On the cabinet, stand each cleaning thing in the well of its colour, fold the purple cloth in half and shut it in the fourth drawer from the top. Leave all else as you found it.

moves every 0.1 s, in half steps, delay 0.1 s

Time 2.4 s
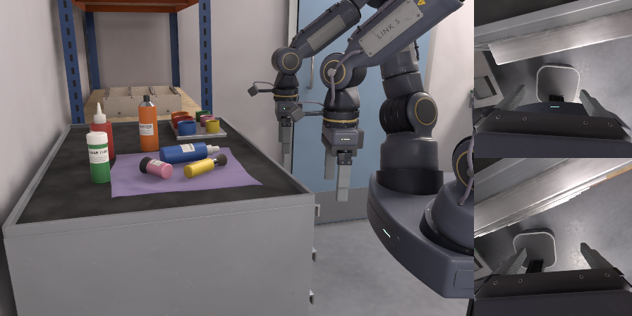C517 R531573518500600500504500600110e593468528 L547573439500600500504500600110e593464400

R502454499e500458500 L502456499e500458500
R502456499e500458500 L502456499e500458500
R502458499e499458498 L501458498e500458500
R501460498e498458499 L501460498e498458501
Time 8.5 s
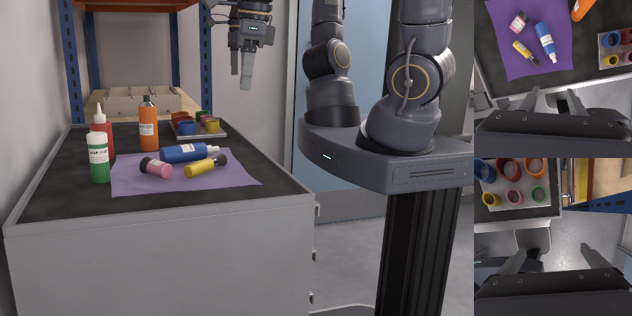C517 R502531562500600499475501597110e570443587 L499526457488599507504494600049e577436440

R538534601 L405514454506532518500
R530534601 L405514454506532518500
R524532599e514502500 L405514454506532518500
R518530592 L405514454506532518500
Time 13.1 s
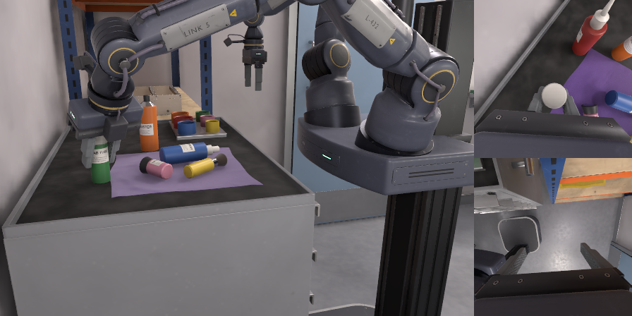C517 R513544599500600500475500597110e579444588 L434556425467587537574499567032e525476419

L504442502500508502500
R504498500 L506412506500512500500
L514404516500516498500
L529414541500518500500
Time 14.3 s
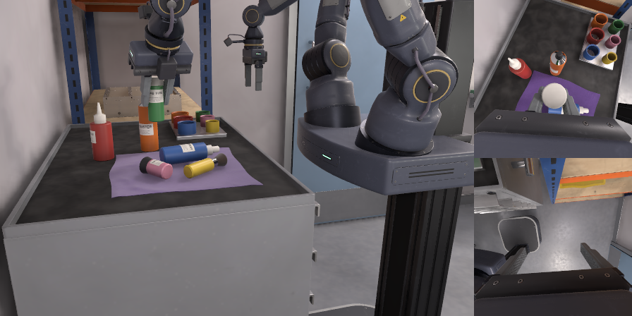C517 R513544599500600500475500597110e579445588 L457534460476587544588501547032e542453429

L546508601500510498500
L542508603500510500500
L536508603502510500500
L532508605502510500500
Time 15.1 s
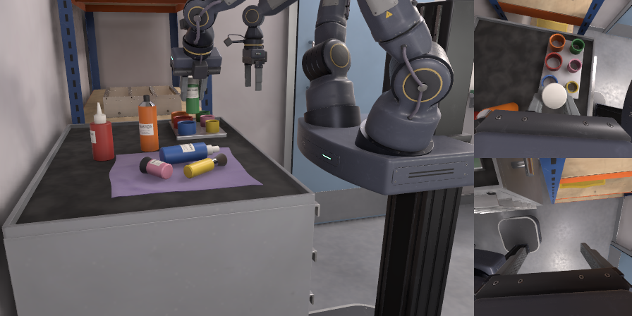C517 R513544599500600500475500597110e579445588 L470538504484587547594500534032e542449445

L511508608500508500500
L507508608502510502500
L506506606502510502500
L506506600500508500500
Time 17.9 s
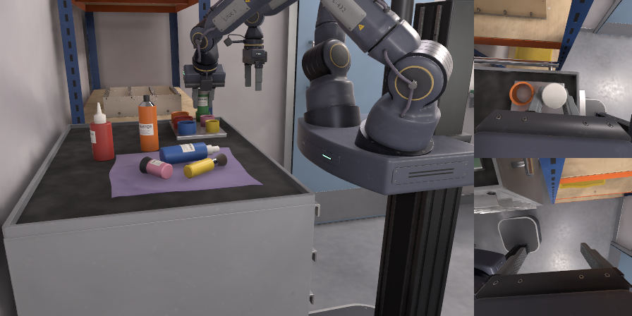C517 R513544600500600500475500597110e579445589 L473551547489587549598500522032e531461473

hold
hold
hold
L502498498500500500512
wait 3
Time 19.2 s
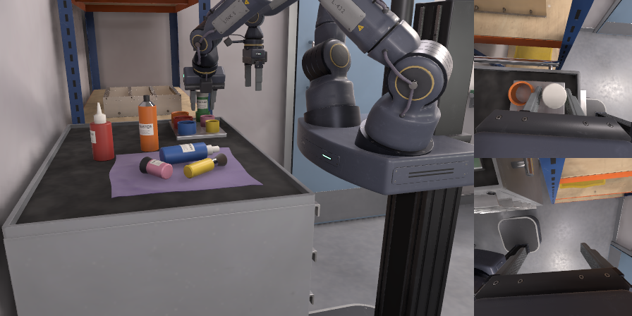C517 R513544600500600500475500597110e579445589 L473552546490587549598500522044e530462473

L505456472
L495442450502496502500
L482442428504492502500
L464454415506488502500
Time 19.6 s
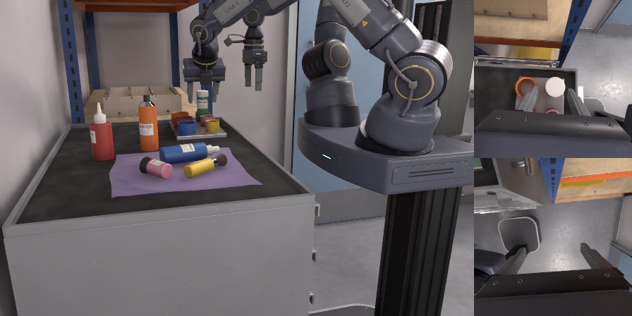C517 R513544600500600500475500597110e579445589 L473545541488587549597500523058e534457469

L452470411508484502500
L446478413508484504500
L446476411508484504500
L446476409508482504500
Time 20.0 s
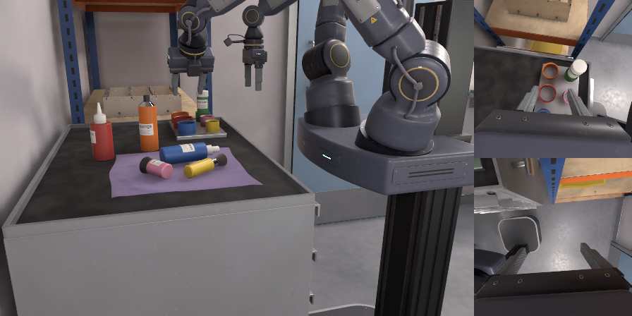C517 R513544599500600500475500597110e579445588 L463537523482584552594501533058e535455456

L446476409508482504500
L446478411506484506500
L446478411506484504500
L448476411508482504500
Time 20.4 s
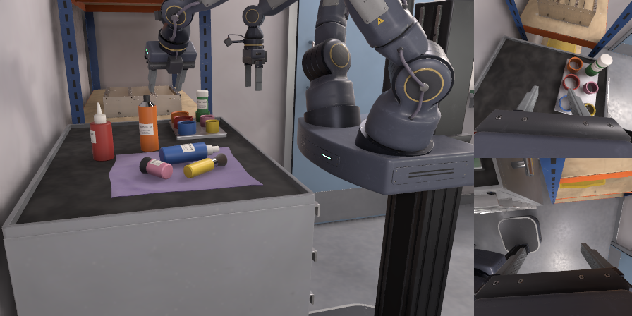C517 R513544599500600500475500597110e579445588 L451533504472580553590502544058e534455445

L446476409508482504500
L446476407508482504500
L446478409508484504500e491518472
L444476407508484506500
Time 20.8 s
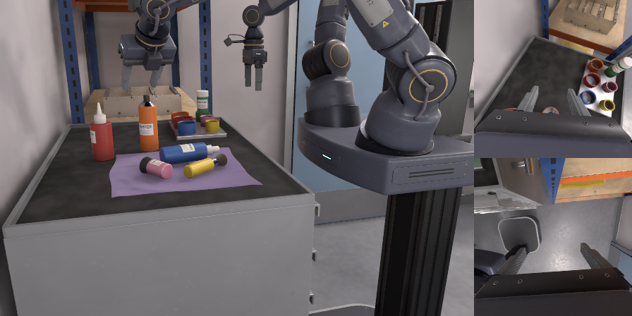C517 R513544599500600500475500597110e579445589 L439528485464576553583501555058e533458437

L446478411508484506500
L454490419506484504500
L460502429506486504500
L477516457504492502500
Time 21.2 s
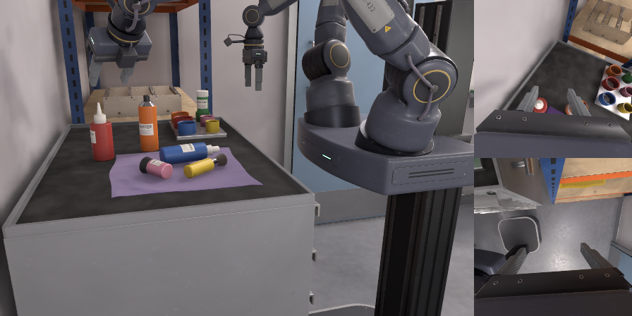C517 R513544599500600500475500597110e579445589 L428524466455572553576500565058e530463431

L492522484
L500516498
L502508500
hold
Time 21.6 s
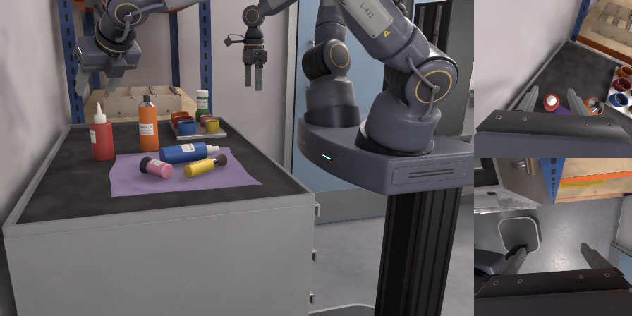C517 R513544599500600500475500597110e579445589 L424528461453571552574500567058e528467429

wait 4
L504498500
hold
hold
L502498500
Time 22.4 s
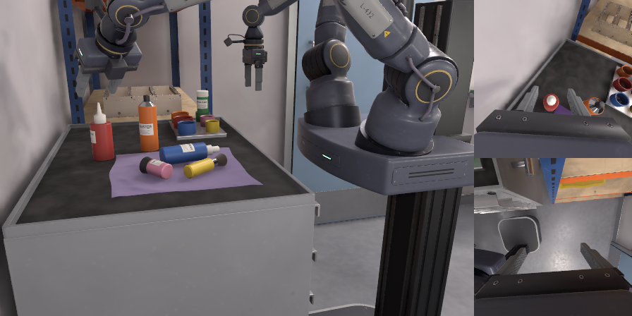C517 R513544599500600500475500597110e579445589 L424528461452571552574500567058e528466429

hold
L502502500
L502518498
L502540498
L504562498
L504576498
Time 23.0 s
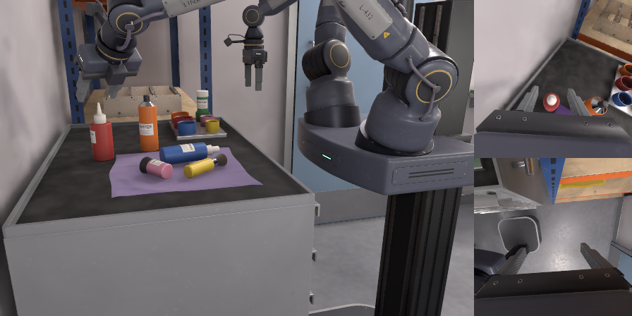C517 R513544599500600500475500597110e579445589 L424533461453571552574500567058e527468428

L502574498
L502564500
L502544498
L504530500
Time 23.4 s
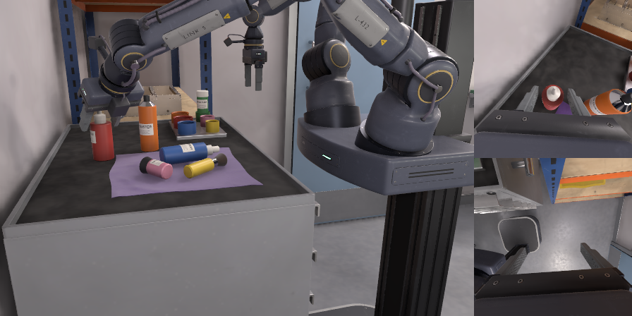C517 R513544599500600500475500597110e579445589 L424548461452571552574500567058e523474425

L504512498
L504504500
hold
hold
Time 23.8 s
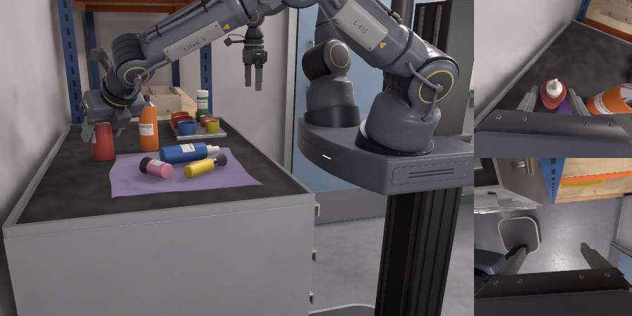C517 R513544599500600500475500597110e579445589 L424552461452571552574500567058e523476425

L502498500500498500492
hold
hold
L502498498500500500492
hold
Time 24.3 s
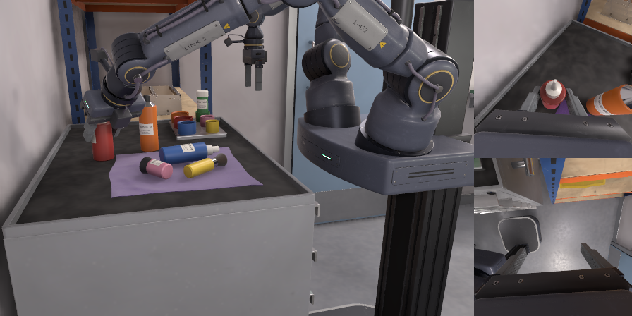C517 R513544599500600500475500597110e579445589 L424552461452571552573500568044e523476425

L502498498500500500492
hold
hold
hold
L502498500500500500492
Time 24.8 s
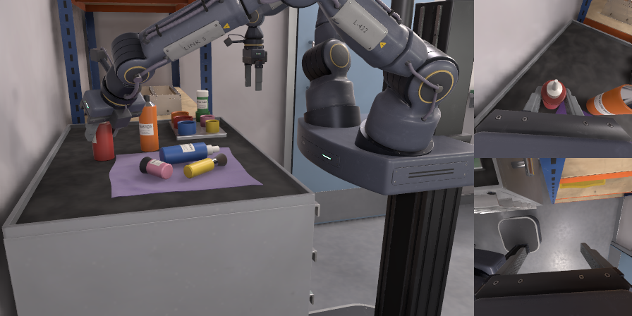C517 R513544599500600500475500597110e579445589 L424552461452571552573500568042e523476425

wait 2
L504470498500504502500
L504440500500506502500
L504408508500508500500
L509400522500508500500e515462526
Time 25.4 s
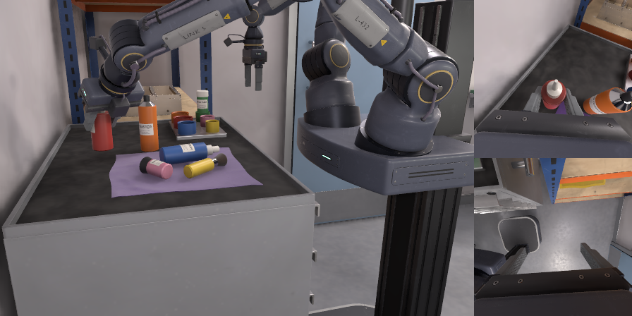C517 R513544599500600500475500597110e579445589 L424544461453571553575500566042e524474425

L515414552500510500500
L524444583500512500500
L528480603500510500500
L532502605500508500500
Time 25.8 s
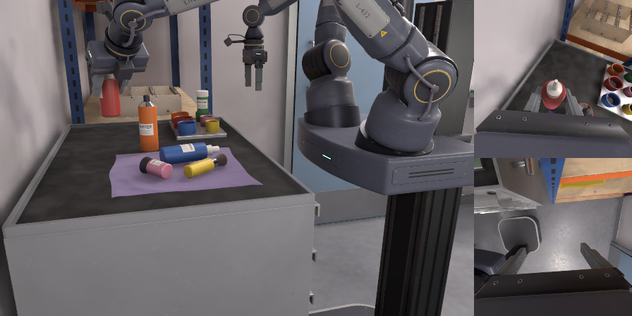C517 R513544599500600500475500597110e579445589 L428529474458571556580500560042e527466432

L539514609502510500500
L546514603500510502500
L556514597500508500500
L564514596500508500500
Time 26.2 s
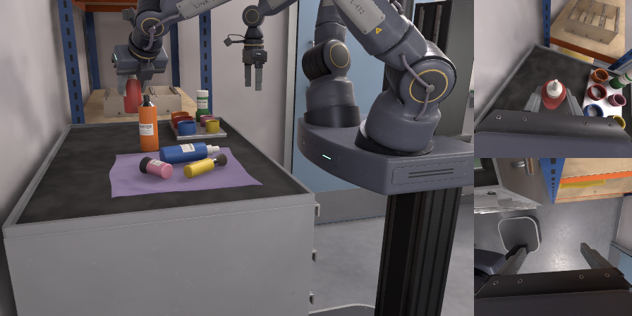C517 R513544599500600500475500597110e579445589 L436533497461571559584500555042e528463439

L570514586500508500500
L574514584500510500500
L576514578500508500500
L570512570500508500500e515484528
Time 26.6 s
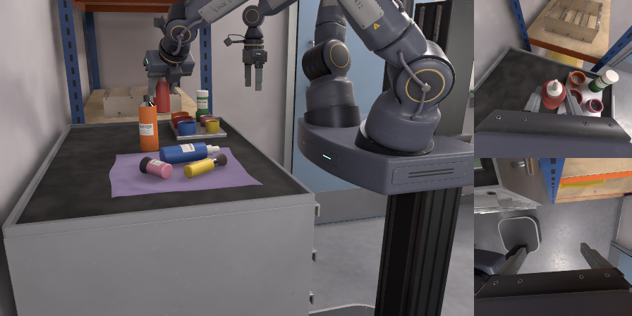C517 R513544599500600500475500597110e579445589 L450536516465571561587500549042e531458445

L551508547e509488522
L533504529500504500500e506494514
L518500514e502498506
L512498506e500500502
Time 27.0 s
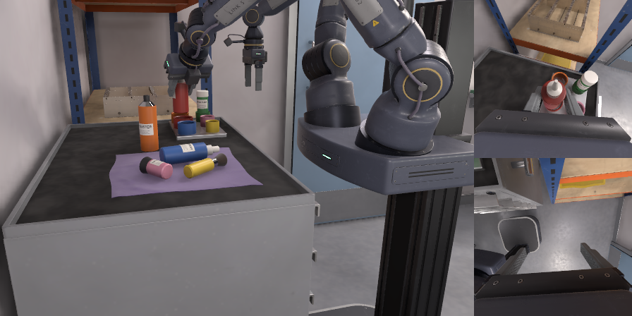C517 R513544600500600500475500597110e579445589 L459538525467571562589500547042e533456450

Le500500502
L504498498
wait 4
L502498498
hold
hold
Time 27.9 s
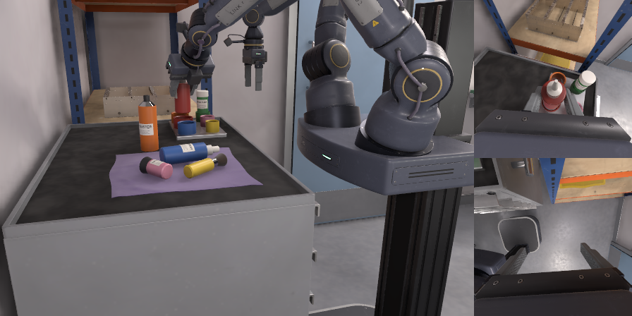C517 R513544600500600500475500597110e579445589 L460538526467571562589500546042e534456450

L502506498
L502516498
L502520498
L502520496
L504524498
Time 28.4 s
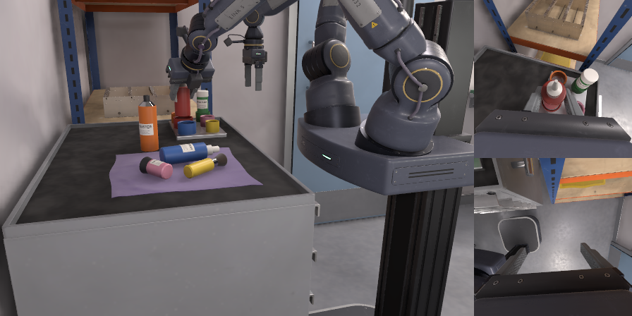C517 R513544600500600500475500597110e579445589 L460541526467571562589500546042e532457449

L504526498
L504524498
L502520498
L502510498
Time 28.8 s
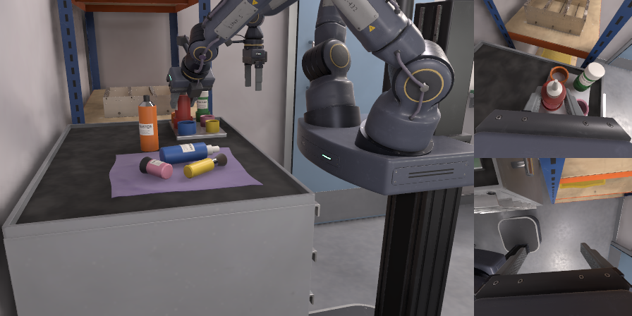C517 R513544600500600500475500597110e579445589 L460547526467571562589500546042e529460449

hold
L504498498
hold
L502498500502500500511
hold
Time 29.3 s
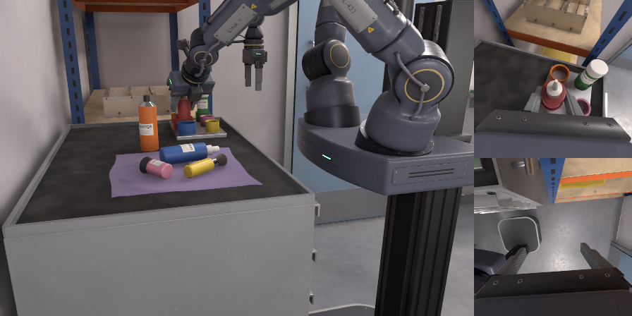C517 R513544600500600500475500597110e579445589 L460549526467571562589500546042e528461448

L502498498500500500500
hold
hold
hold
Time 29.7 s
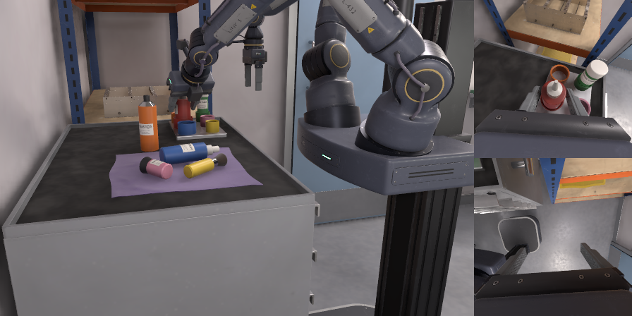C517 R513544600500600500475500597110e579445589 L460549526467571562589500546053e528461448

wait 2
L512480480494498496500
L523460459488496490500
L531438439482492486500
L536432425478490481500
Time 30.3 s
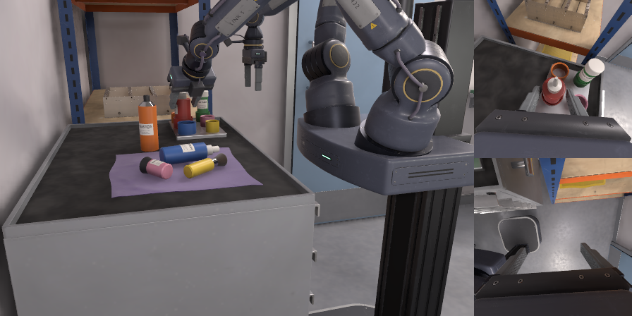C517 R513544600500600500475500597110e579445589 L462545522469575559588499548053e533456449

L532440413474490479500
L524454401473488477500e550466515
L514476396471488475500
L504494396471488475500
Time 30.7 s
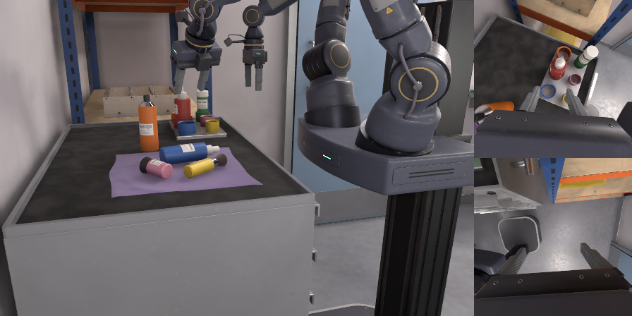C517 R513544600500600500475500597110e579445588 L468533504477587543584495555053e546446452

L493514392471488475500
L486528392471488475500
L483536390471488475500
L482534394471488477500
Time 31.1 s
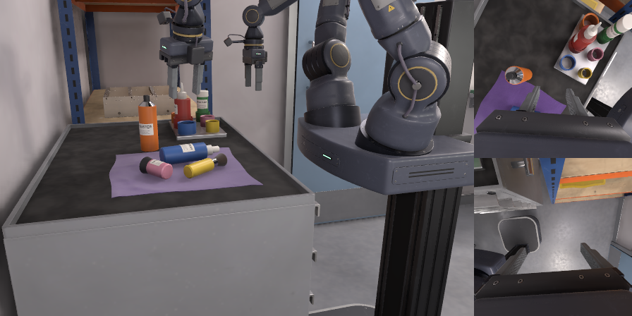C517 R513544599500600500475500597110e579444588 L467535482491597522577493563053e543448454

L483536392471488477500
L482534394471488477500
L482534394471488475500
L482534394473488477500
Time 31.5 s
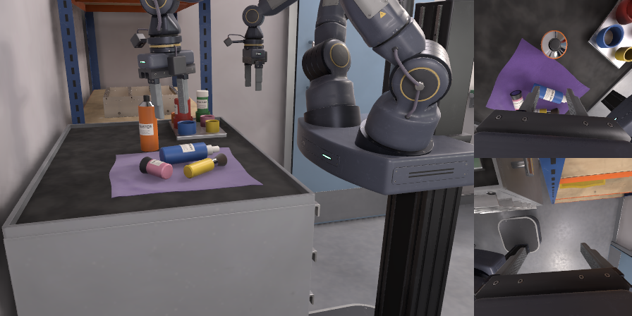C517 R513544599500600500475500597110e579444589 L462543457509600498569495572053e529460455

L482534396473488477500
L484528404474490479500
L490520432480492486500
L495512456488496492500
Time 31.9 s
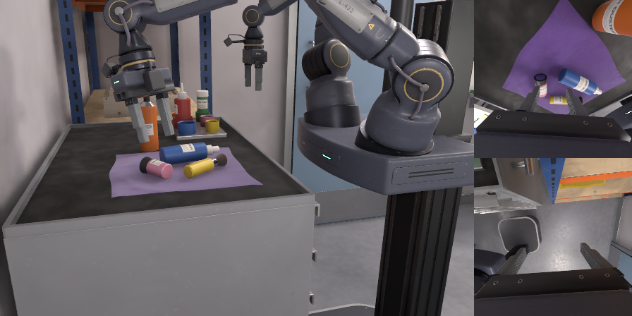C517 R513544599500600500475500597110e579445589 L459549438525595483563498577053e519472454

L499506476492498496500
L500502488
L500500494
L502500496500500500500
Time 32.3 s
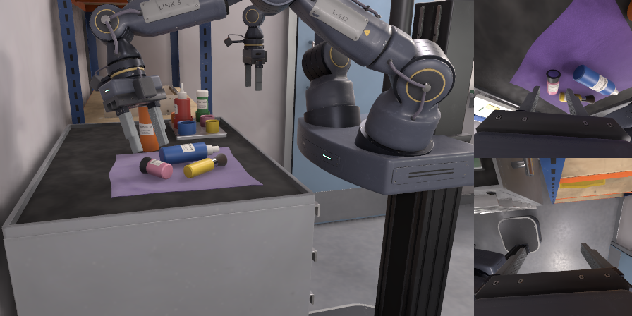C517 R513544599500600500475500597110e579445589 L457551432529593477561500579053e516477453

hold
hold
L504514500500498500492e496508508
L504530498500496500500
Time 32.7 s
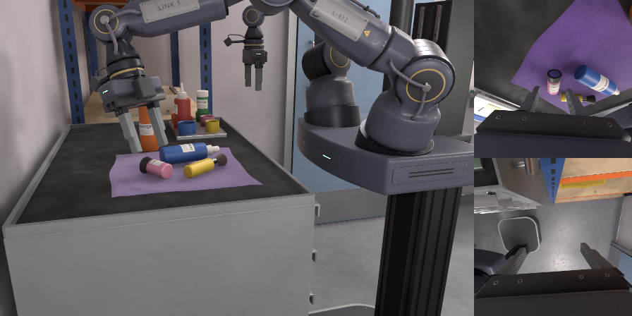C517 R513544599500600500475500597110e579445589 L457552432529593477561500579053e516478453

L504540498
L502538498500500500494
L502532500500500500500
L502524500
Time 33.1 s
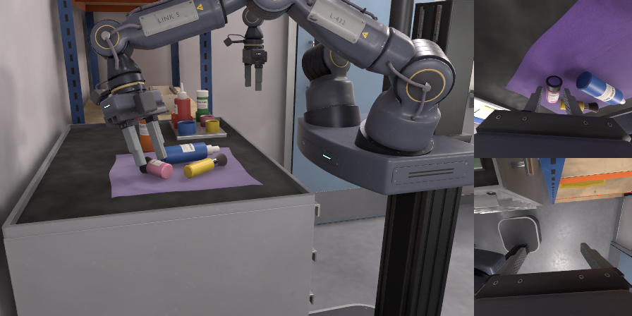C517 R513544599500600500475500597110e579445589 L458559431530593477560500580041e514481454

hold
L504502498
hold
hold
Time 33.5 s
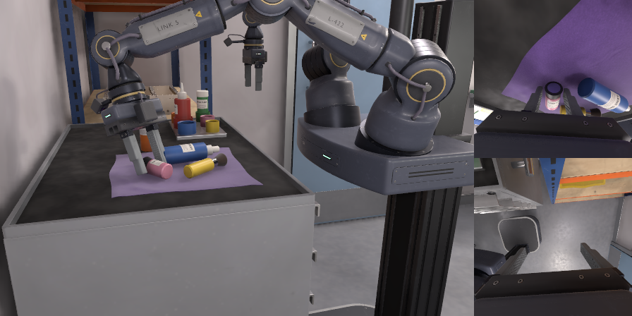C517 R513544599500600500475500597110e579445589 L458562431530593477560500580041e513482454

L502498500500500502492
hold
L502498498
L502498498500500500492
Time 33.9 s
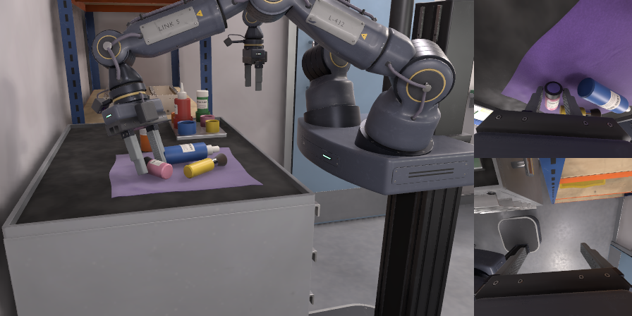C517 R513544599500600500475500597110e579445589 L458562432530593477560500580033e514481454

hold
hold
L502500498500500500492
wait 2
L502480500510504504500
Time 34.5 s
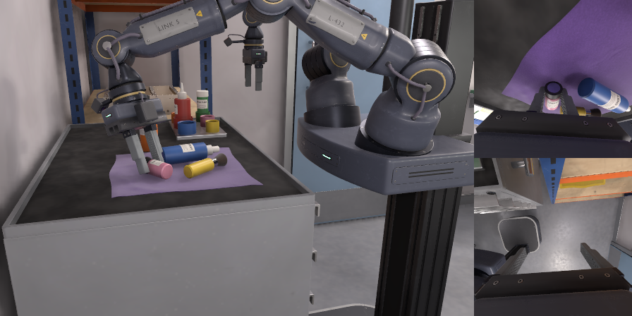C517 R513544600500600500475500597110e579445589 L458562432530593477560500580030e514482454

L500458504518508510500
L500436508526510517500
L500430516530512519500
L503438528530512521500
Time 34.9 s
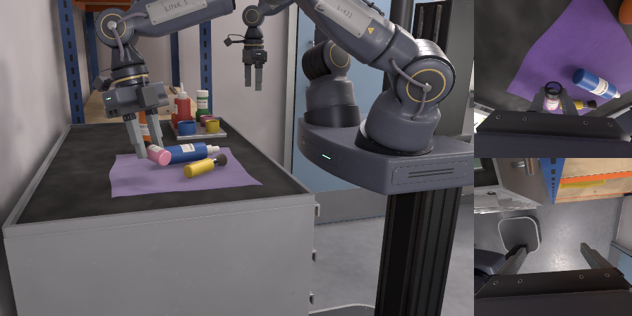C517 R513544599500600500475500597110e579445589 L457553433521597489565495576030e518474450

L507450544532512521500
L513466564532514519500
L516478578532514519500
L520486592532514521500
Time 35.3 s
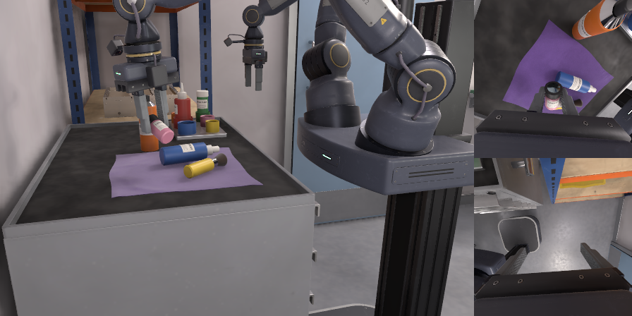C517 R513544599500600500475500597110e579444589 L458544444507599510573489567030e528462444

L522488597532512521500e540464491
L522490599534512521500e534472489
L522490597532512519500
L522490597532514521500
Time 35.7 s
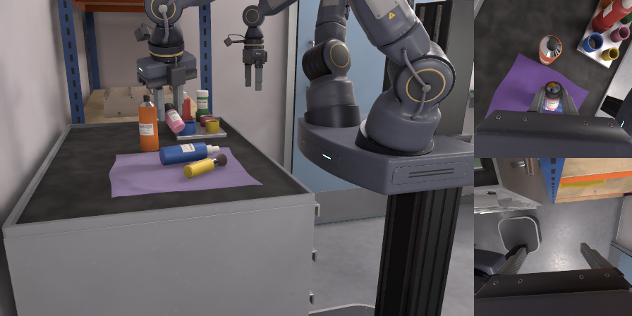C517 R513544600500600500475500597110e579445588 L462542465494594532581486557030e536454442

L522488595532514521500
L524488595532512519500
L524488597532512519500
L524488599534514521500
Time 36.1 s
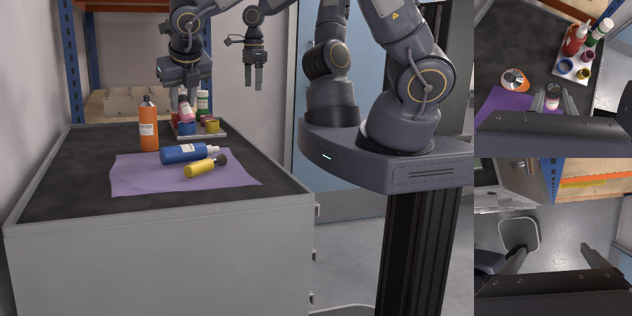C517 R513544599500600500475500597110e579445588 L467540488484581556589487544030e541452436

L524486595534514521500
L524486593532514521500
L526488595532514521500e477528471
L526488595532512521500
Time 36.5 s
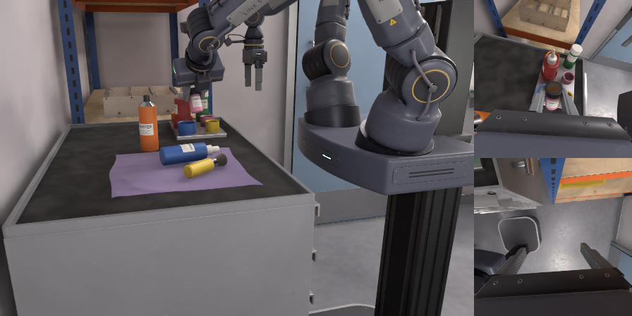C517 R513544599500600500475500597110e579444588 L471537506480566573594491534030e540454431

L526488593532512519500
L526494589530512519500
L522504577528512517500
L513514544518508510500
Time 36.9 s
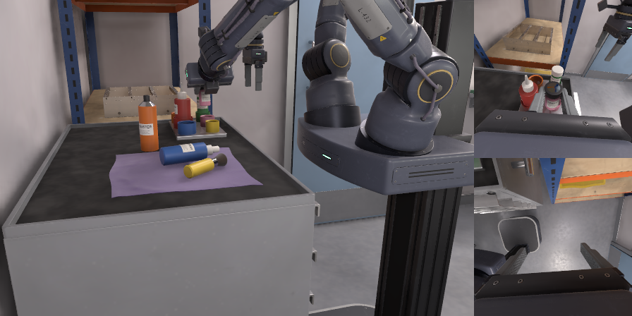C517 R513544599500600500475500597110e579444588 L476536525479546586597498524030e531465425

L508522518
L506518504502500502500
L504512500
hold
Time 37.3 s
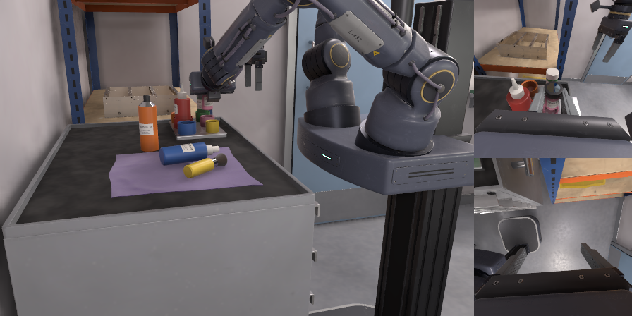C517 R513544599500600500475500597110e579445589 L477540530480540589598500522030e525476420

hold
hold
L502508500
L502520500
L502524500
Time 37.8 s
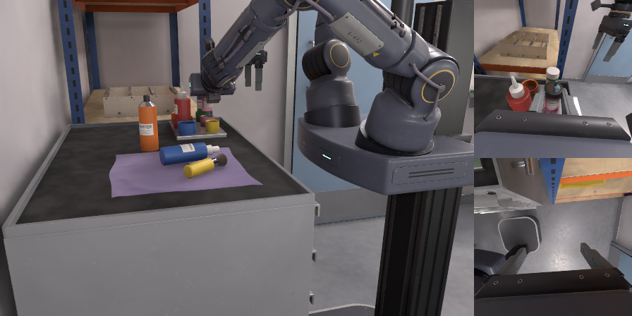C517 R513544599500600500475500597110e579445588 L477541530480540589598500522030e524477420

L502522498
L502524498
L502526498
L502526498
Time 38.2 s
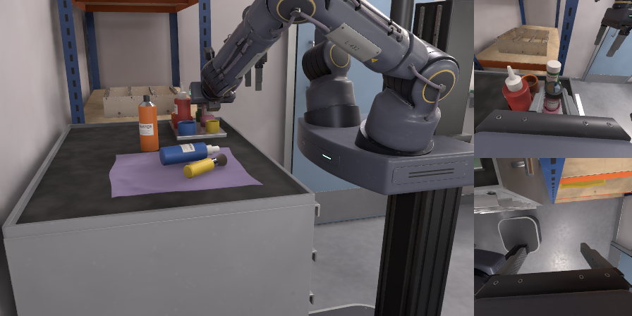C517 R513544599500600500475500597110e579445588 L477547530480540589598500522030e521483419

L502522498
L502512498
hold
hold
